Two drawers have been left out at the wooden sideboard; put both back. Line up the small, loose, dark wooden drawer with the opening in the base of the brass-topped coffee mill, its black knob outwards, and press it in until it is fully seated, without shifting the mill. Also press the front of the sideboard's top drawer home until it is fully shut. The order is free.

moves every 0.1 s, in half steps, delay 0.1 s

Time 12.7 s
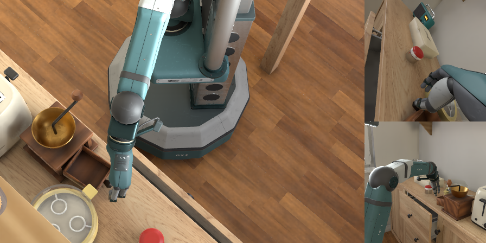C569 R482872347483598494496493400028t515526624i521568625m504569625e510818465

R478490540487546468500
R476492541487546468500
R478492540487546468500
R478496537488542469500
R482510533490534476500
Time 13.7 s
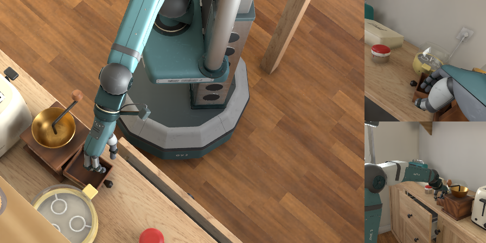C569 R476875361519595475435493424028t515526624i521568625m504569625e512813480

hold
R500500500
hold
hold
Rt500506500i500496500m500496500
hold
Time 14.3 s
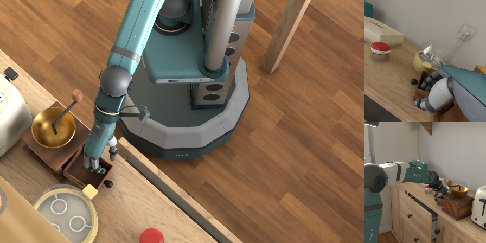C569 R475877361519595476436493424028t515526624i521568625m504569625e511813480

Rt500506500i500495500m500496500
Rt500505500i500495500m500495500
Rt500505500i500495500
Rt500505500i500495500m500495500
Rt500505500i500495500m500495500
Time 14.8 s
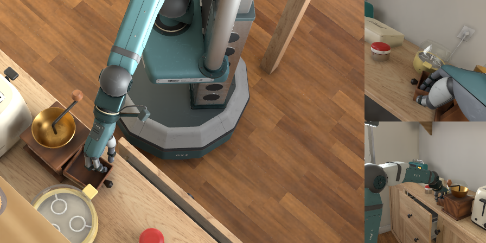C569 R475877361519595476436493424015t515533625i521562625m504563625e511813480

Rt500505500i500495500m500495500
Rt500505500i500495500m500495500
Rt500505500i500495500m500495500
Rt500500499i500495500m499500500
Rt500506498i499498499m500499499
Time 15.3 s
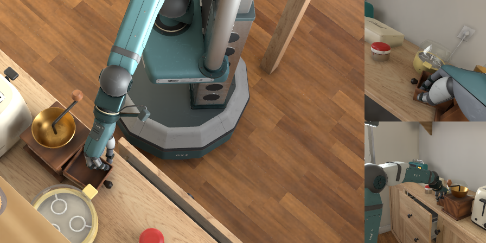C569 R475877361519595476436493424002t515539625i521555626m504556626e511813480

Rt501511496i499496497m500498498
Rt501515495i499494497m501496498
hold
Rt501512496
Ri500493497
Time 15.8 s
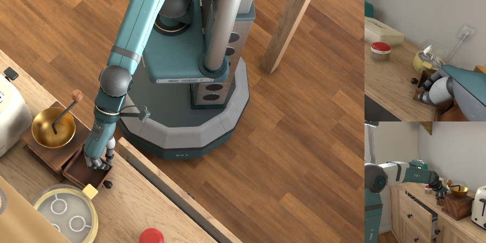C569 R475877361519595476436493424000t515541624i521554625m504556625e511813480

R500500500499504496500
R501500499494510492500
R501500499493512490500
R501500499494512489500
R501500499494512489500
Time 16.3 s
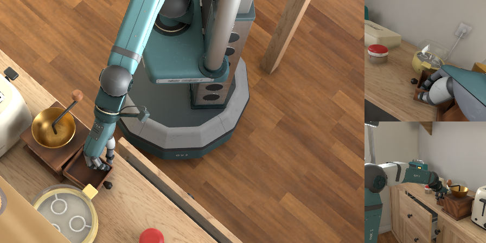C569 R476877360521594472431494428000t515540624i522554625m505556625e512813480

R501500499494512489500
R501500499
hold
hold
hold
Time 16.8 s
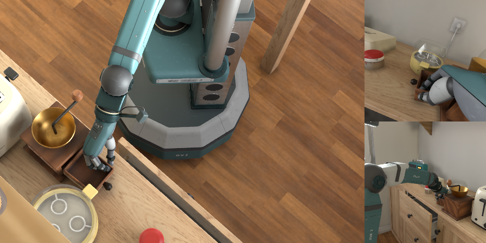C569 R476877360525591467426496433000t515541624i522554625m505557625e512813480

R501500504500502497500
R504500507500504494500t503512496m500495498
hold
hold
hold
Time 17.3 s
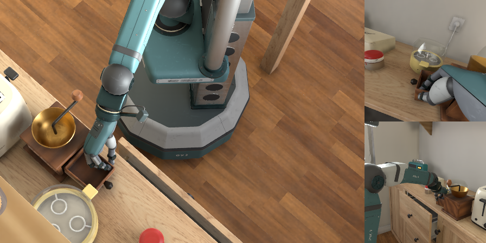C569 R477877361527590466425498434000t515541624i522554625m505557625e512813481

R497500503503500500500
R492500506507498501500
R489498506510498501500
R490498507508498500500
R493500504
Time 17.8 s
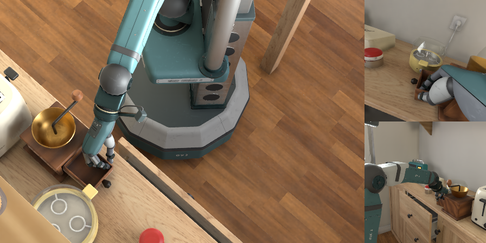C569 R476877362527592471425500434000t515540624i522554625m505557625e511813480

hold
R499500501500500500500
hold
hold
hold
